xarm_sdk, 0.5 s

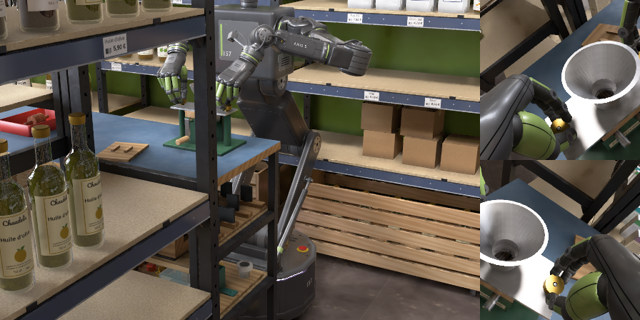R 505 30 136, -2 19 -98, 99 10 0, 18, tips 15 31 124, 24 65 125, 6 63 125, -10 43 56, -22 42 51. L 504 188 137, -4 -19 -98, -98 22 0, 11, tips 21 -34 123, 24 -56 124, 5 -65 125, -10 -43 56, -22 -42 51. Base. Camera 2108 1171 607, -82 -48 -32, -50 86 -1
right.set_servo_cartesian([505.0, 30.1, 136.3, 179.9, -11.1, 96.0])
right.set_gripper_position(160)
right.move_thumb(15.0, 30.9, 123.8)
right.move_index(23.7, 64.7, 125.2)
right.move_middle(6.1, 63.1, 124.7)
right.move_ring(-10.0, 42.9, 55.6)
right.move_little(-21.9, 41.5, 50.8)
left.set_servo_cartesian([503.5, 188.2, 136.5, 179.9, -11.4, -102.6])
left.set_gripper_position(100)
left.move_thumb(20.8, -34.2, 123.2)
left.move_index(23.9, -56.0, 123.7)
left.move_middle(5.3, -65.1, 124.6)
left.move_ring(-10.2, -42.8, 56.0)
left.move_little(-22.0, -42.0, 50.8)
base.move(0.0, 0.0, 0.0)

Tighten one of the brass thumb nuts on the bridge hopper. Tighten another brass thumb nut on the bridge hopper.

right.set_servo_cartesian([504.1, 31.4, 136.6, 180.0, -11.1, 95.5])
right.set_gripper_position(26)
right.move_thumb(28.4, 59.7, 111.9)
right.move_index(20.7, 44.8, 117.2)
right.move_middle(5.1, 52.2, 119.8)
right.move_ring(-10.1, 42.7, 55.5)
right.move_little(-21.2, 40.7, 51.5)
left.set_servo_cartesian([504.0, 192.2, 137.0, 179.8, -11.3, -112.6])
left.set_gripper_position(2)
left.move_thumb(7.9, -50.5, 116.5)
left.move_index(23.0, -55.2, 123.7)
left.move_middle(6.0, -54.2, 120.8)
left.move_ring(-10.7, -42.2, 55.8)
left.move_little(-21.5, -41.7, 51.2)
base.move(0.1, 0.1, 0.0)
